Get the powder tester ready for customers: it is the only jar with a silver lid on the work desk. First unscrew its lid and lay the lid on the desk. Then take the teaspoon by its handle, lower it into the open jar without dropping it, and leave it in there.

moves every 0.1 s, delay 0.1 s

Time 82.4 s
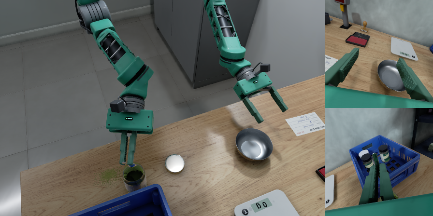C552 R476640311494533406400500506007e437629454 L587665368544525414411500455090e545620512

hold
R500511500
R500522500
R500533500
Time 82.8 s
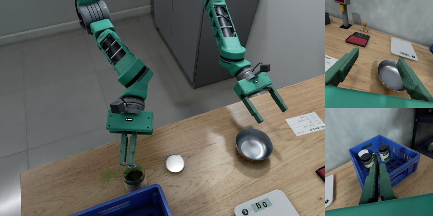C552 R476645311494533406400500507007e437630454 L587665368544525414411500455090e545620512

R500534500
R500537500
R500535500
R500526500
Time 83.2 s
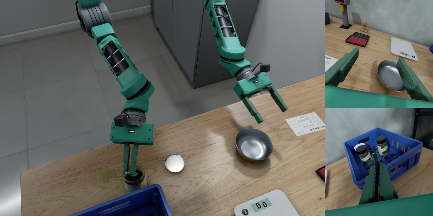C552 R476658311494533406400500507007e437632454 L587665368544525414411500455090e545620512

R500518500
R500512500
R500510500
hold
